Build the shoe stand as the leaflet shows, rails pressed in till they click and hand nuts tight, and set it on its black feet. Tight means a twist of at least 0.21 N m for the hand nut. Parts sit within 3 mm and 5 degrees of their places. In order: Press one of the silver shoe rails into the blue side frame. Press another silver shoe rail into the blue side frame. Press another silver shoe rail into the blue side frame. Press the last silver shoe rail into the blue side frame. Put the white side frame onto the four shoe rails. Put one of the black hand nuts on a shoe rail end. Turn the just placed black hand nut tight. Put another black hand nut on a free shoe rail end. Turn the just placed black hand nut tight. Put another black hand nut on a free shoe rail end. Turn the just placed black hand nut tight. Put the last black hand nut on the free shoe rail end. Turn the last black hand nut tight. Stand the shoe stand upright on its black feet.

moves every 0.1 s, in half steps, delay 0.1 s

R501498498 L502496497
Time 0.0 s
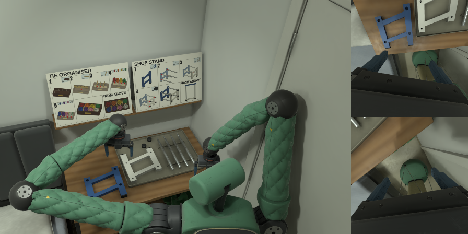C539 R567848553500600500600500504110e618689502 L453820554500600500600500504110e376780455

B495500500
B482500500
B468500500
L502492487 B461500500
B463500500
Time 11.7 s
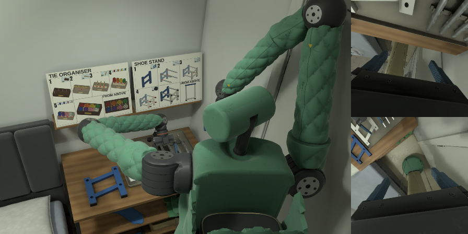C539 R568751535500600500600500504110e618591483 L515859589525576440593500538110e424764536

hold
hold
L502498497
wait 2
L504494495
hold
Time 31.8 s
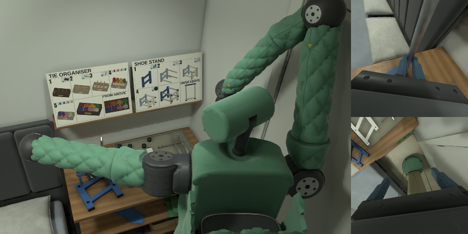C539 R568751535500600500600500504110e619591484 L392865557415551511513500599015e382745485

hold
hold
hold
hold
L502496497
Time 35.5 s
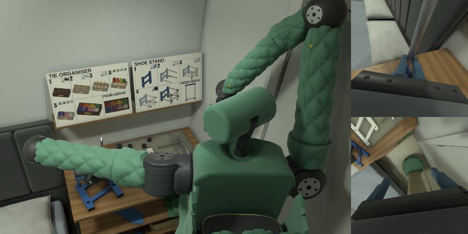C539 R568751535500600500600500504110e618591484 L392870556413548511513500599015e384749487

hold
hold
hold
hold
L505494496
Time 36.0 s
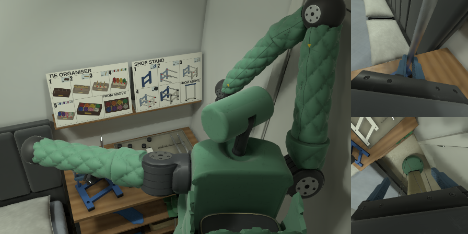C539 R568751535500600500600500504110e619591484 L391870556413549511513500599015e384749486

L507496498502500504500
L507498498501500508500
L508498499501502508500
L508496499501502508500
L507494498503500510500
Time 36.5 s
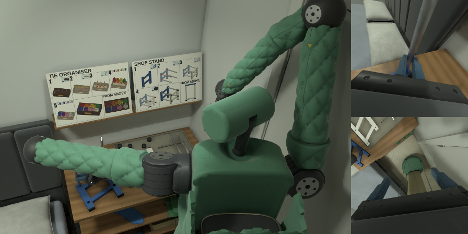C539 R568751535500600500600500504110e619591484 L393870556411543512514500599015e385751489

L505496496501498508500
L504500498
L504504498
L501506498
L501510498
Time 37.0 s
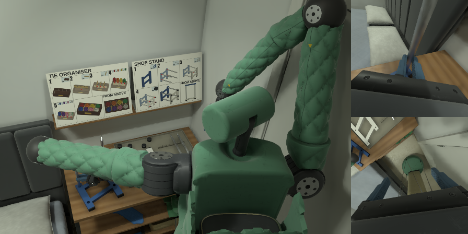C539 R568751534500600500600500504110e619591484 L393871555409539512513500599015e387753491

L501514498
L500498500500500500500
L501498498500502497500
hold
hold
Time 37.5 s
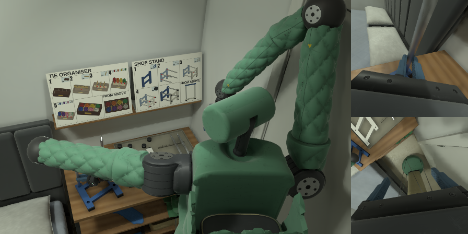C539 R567751535500600500600500504110e619591484 L393871556408538512513500599015e387753491

hold
hold
L500498497500500497523
hold
hold
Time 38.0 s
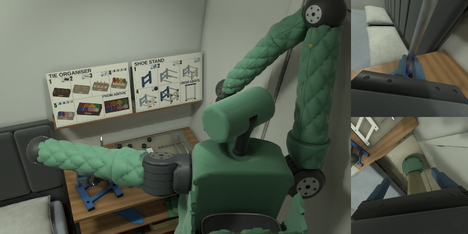C539 R568751535500600500600500504110e619591484 L393871555409539512513500599038e386753490

hold
L504496498
L507494498
L512494497
L524490495
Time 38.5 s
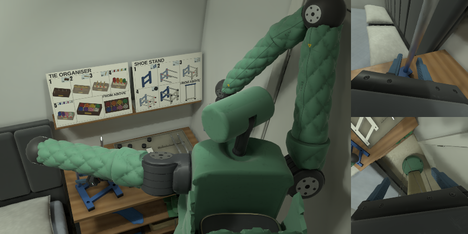C539 R568751535500600500600500504110e619591484 L394871555409540512513500599038e386753490

L538488493
L558486493495500496500e512506521
L576484495487498490500e516504532
L596488505479496484500e522508541
L611496515474496481500e529516552
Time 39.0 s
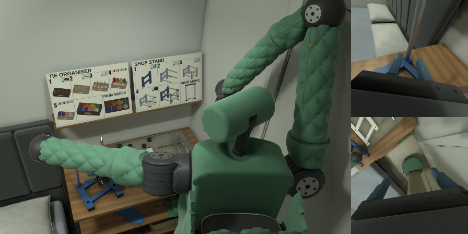C539 R568751535500600500600500504110e619591484 L412868555412547507512508599038e389754496

L617500527472498474500e536518559
L620504537470498470500e541518563
L619508544470500467500e545520564
L620510550469502464500e548518566
L614510551470504463500e549518562
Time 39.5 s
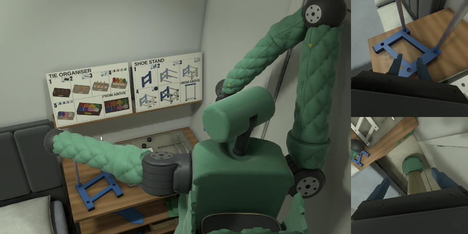C539 R568751535500600500600500504110e619591484 L444871565428569490518531593038e400758512

L614508555473506462500e550520557
L614508558473510462500e554522558
L614508561474512461500e558522559
L611506563474512461500e561524555
L610506563474514461500e566528555
